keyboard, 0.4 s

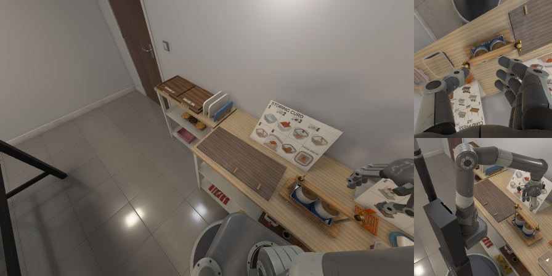R 562 487 141, 0 100 0, -34 0 94, 59, tips 0 -42 176, 30 40 178, 0 40 178, -30 40 178. Base. Camera 836, 0 79 61, 100 0 0

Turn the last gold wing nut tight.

> d2 f3 s2
